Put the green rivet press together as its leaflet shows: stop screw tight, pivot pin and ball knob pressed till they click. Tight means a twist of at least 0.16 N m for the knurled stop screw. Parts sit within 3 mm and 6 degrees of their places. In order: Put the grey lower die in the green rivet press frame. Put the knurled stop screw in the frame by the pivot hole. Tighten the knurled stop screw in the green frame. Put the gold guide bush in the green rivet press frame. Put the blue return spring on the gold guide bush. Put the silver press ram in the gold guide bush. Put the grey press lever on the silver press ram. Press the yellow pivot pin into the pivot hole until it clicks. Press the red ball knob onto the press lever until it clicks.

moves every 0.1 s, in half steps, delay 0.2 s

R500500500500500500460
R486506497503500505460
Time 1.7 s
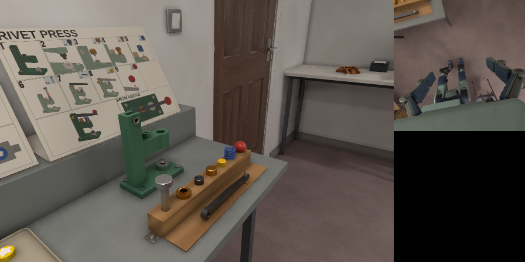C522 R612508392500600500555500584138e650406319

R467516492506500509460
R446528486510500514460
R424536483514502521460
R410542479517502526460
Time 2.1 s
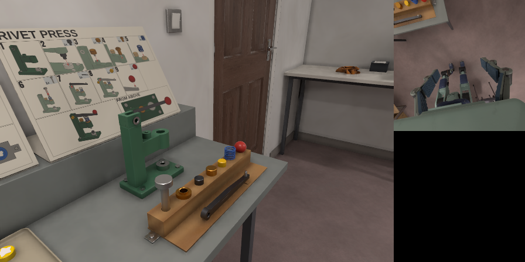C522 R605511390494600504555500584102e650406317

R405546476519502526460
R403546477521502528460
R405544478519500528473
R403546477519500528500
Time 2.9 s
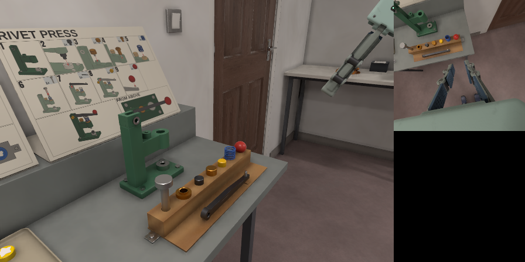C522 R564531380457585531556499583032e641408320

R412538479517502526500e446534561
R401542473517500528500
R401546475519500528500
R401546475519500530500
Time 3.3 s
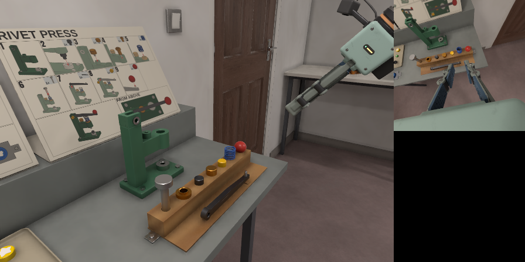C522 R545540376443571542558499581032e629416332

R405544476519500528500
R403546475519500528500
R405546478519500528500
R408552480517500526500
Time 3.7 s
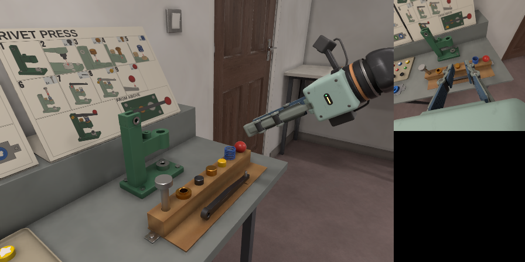C522 R524550370431551551559499581032e607433340

R422560491514500521500
R439564500510500514500
R462556507505500507500
R480538508
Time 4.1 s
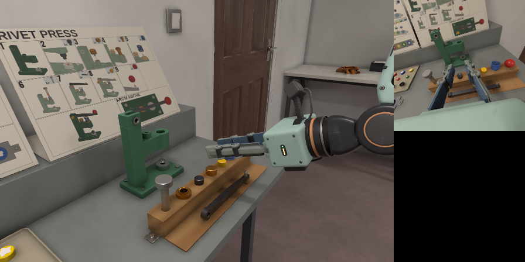C522 R507563368424534556560500580032e589457340

R493518505
hold
hold
R500502502
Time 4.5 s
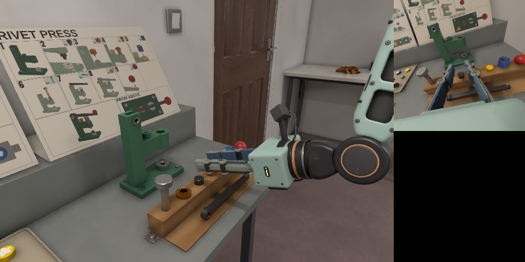C522 R504568369424533556559500580031e587462341

hold
hold
hold
R492514500500500502500
R483530503
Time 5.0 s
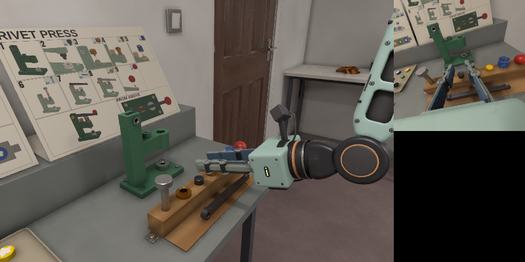C522 R504568369424533556559500580031e587463341

R483538505500498502500
R487536504e492540511
R491532504
R493526503
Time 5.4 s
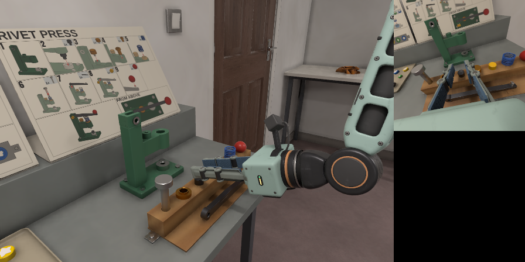C522 R501574370423532556559501581032e584471342

R498514502
hold
R500500500
R500500500500500500479
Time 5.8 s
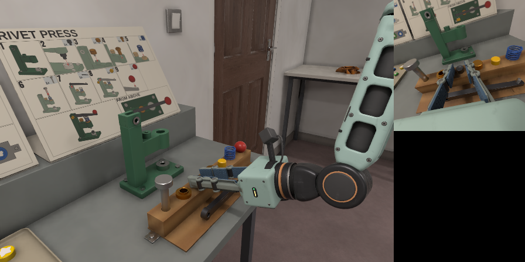C522 R500579370423532555559501581032e584474342

hold
hold
hold
hold
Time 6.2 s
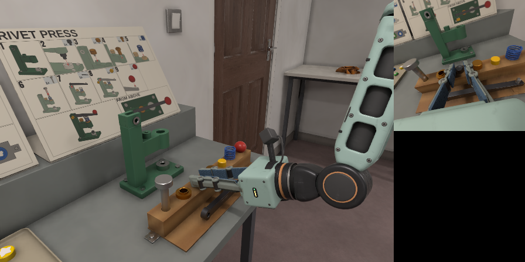C522 R500579370423532555559501581021e584474342

hold
R500478500
R500454500
R508440502500496500500
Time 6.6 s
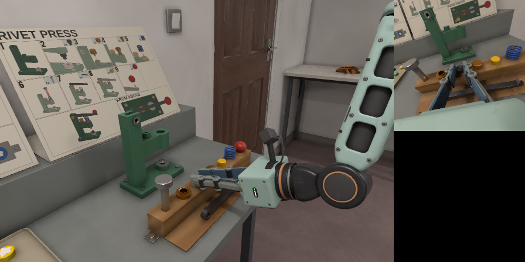C522 R500577370423531555559501581020e584473342

R515436505500490500500
R526454511500484500500
R538472515502476500500
R550488518502470500500
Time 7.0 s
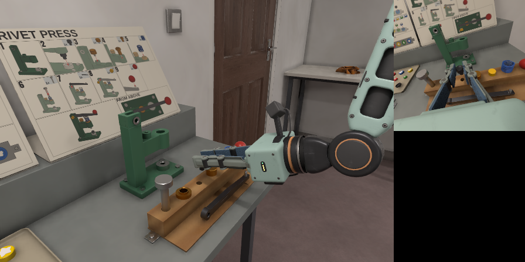C522 R503565371419532550553501585020e590460344

R559492520500464500500
R563494520500462500500
R563492522500462502500
R561494520500462502500
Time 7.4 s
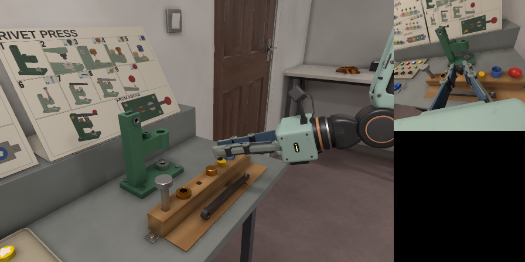C522 R516562376410532528530500595020e601454356

R563494520500462500500
R565492521500462500500
R561492522500462500500
R559494521500462500500
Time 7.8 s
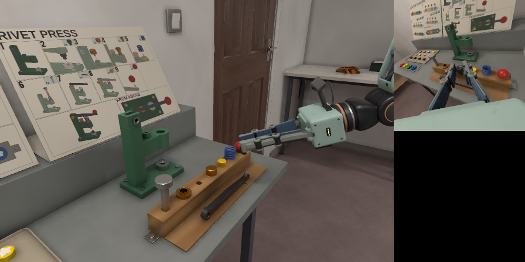C522 R530560380405531502502500600020e613453366

R557494519502466500500
R544496515502474500500
R527498509500482500500
R513500505
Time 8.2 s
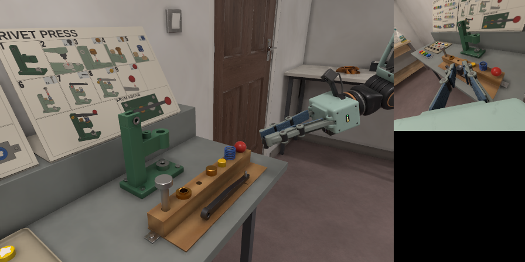C522 R542559384407532479478499597020e620454372

hold
hold
R500500500
B501500500
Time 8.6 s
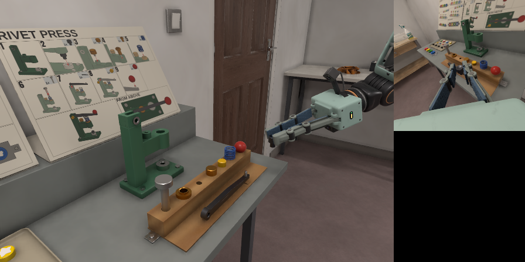C522 R543559384408532476474500597020e621454373

B507500500
B519500500
B533500500
B544500500
B553501501
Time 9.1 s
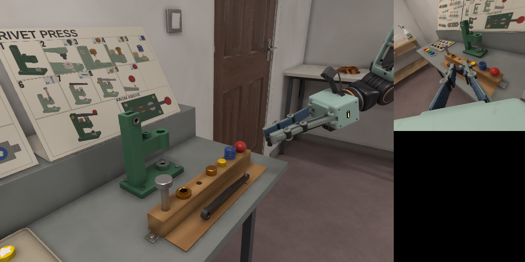C522 R539559387408532476474499597020e615454377

B559501501
B562500501
B560500500
B556500500
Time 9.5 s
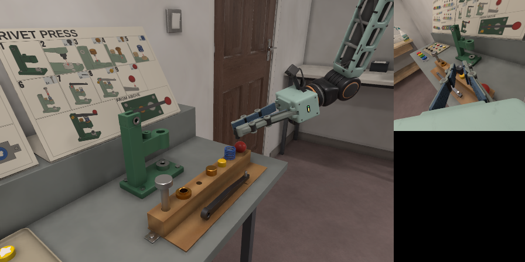C522 R518559400408532476474500597020e593454391

B549501500
B539501500
B528500500
B515500501
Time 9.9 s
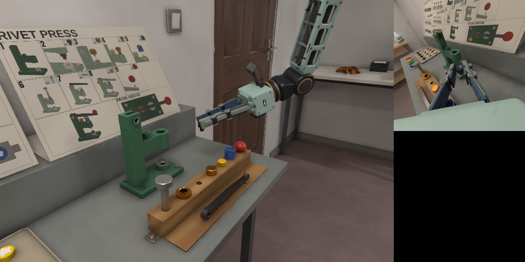C522 R498559413409532475474500597020e574454403

hold
hold
hold
hold
